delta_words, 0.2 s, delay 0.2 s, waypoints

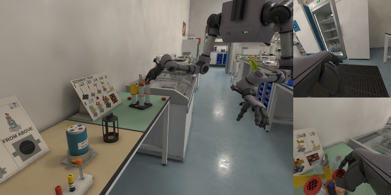R 11 270 1353, -48 84 -25, -33 8 94, 13, tips 15 27 124, 22 67 125, 5 44 75, -11 40 66, -27 37 60. L 494 353 766, -34 89 -31, -28 21 93, 96, tips 15 12 123, 26 -105 124, 5 -106 125, -16 -106 122, -40 -102 103. Base. Camera 1284, 0 29 96, 100 0 0

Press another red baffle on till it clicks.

R right 2 down 16 near 1 tipright 1 close 13t501512497i499488497m500500497r500500497l500500497 L right 1 tipaway 0 B500499500
